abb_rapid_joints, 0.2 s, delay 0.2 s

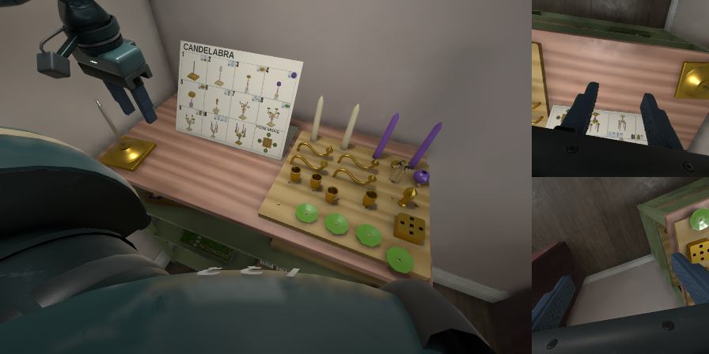R joints 122 70 -108 112 -76 98 -139, 394 -336 296, 0 0 -100, 0 100 0, 110. L joints 36 113 -29 121 108 -85 21, 304 447 290, 6 1 -100, -5 100 1, 49. Torso joints 486. Base. Head 31 50. Camera 96 39 550, 56 33 -76, 51 -86 0
T_ROB_R: MoveAbsJ [121.9,70.4,-107.9,111.9,-75.7,97.5,-139.2], vmax, fine, tool0;
T_ROB_R: g_MoveTo 110.0;
T_ROB_L: MoveAbsJ [35.7,112.7,-29.1,120.5,108.3,-84.8,20.9], vmax, fine, tool0;
T_ROB_L: g_MoveTo 48.8;
Set_torso [486.0];
Set_base [0.0,0.0,0.0];
Set_head [30.7,49.5];

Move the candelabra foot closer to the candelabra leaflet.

T_ROB_R: MoveAbsJ [122.0,70.3,-107.8,111.8,-75.6,97.7,-139.2], vmax, fine, tool0;
T_ROB_L: MoveAbsJ [41.1,117.2,-43.5,108.4,107.1,-74.9,6.4], vmax, fine, tool0;
T_ROB_L: g_MoveTo 24.3;
Set_torso [484.8];
